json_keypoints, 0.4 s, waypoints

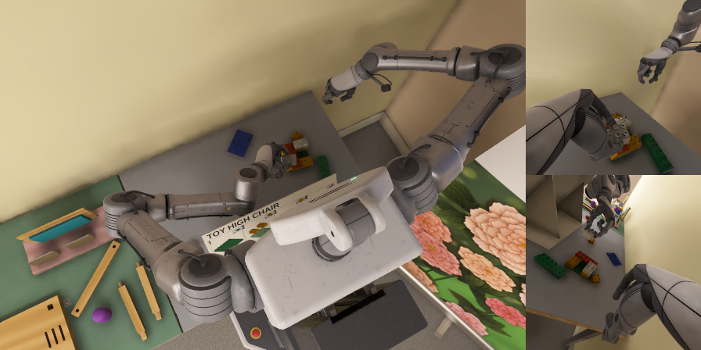R 498 -388 135, 1 0 -100, 23 97 0, 15, tips 16 29 122, 18 73 123, 7 47 80, -11 43 71. L 382 -137 125, -21 -64 -74, -95 30 1, 12, tips 16 -32 134, 18 -73 135, 7 -48 68, -11 -47 60. Base. Camera 16 186 1335, 28 -18 -94, -45 -89 4
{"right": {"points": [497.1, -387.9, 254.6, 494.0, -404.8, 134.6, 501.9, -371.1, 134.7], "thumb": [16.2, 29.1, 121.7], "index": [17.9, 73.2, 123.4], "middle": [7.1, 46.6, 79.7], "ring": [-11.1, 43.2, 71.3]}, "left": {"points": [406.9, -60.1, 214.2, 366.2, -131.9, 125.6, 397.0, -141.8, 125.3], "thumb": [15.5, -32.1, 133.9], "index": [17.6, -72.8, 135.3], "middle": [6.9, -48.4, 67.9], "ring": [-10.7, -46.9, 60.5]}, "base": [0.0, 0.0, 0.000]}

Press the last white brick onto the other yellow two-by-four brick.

{"right": {"points": [497.1, -388.0, 254.5, 493.9, -404.7, 134.5, 501.8, -371.3, 134.5], "thumb": [15.8, 29.1, 121.7], "index": [17.9, 73.3, 123.4], "middle": [7.1, 47.0, 79.0], "ring": [-11.1, 43.2, 71.4]}, "left": {"points": [413.6, -132.6, 176.8, 391.1, -211.4, 88.6, 410.9, -214.4, 88.5], "thumb": [20.5, -70.1, 116.9], "index": [22.8, -34.8, 117.4], "middle": [6.9, -48.4, 67.8], "ring": [-10.7, -47.0, 60.5]}, "base": [-0.2, 0.0, 0.000]}
